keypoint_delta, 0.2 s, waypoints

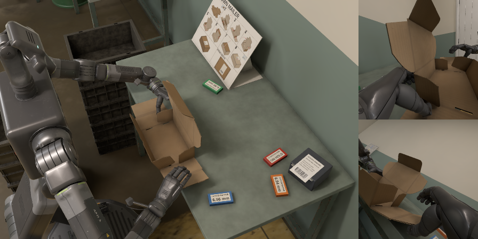R -43 1339 855, 43 60 67, 32 -80 51, 70, tips 15 3 125, 21 89 125, 4 89 126, -13 90 122, -27 90 109. L -83 1386 1218, 12 69 -72, -83 47 31, 70, tips 24 -6 122, 21 -90 126, 4 -90 125, -12 -91 122, -27 -91 108. Base. Camera 1415, -2 76 65, 100 3 0

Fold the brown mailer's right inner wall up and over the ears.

R495450526492501501487511503t500501500i500500500m500500500r500500500l500500500 L495512496494506505512493496t488513498i501502500m500500500r500500500l499499499 B500500500
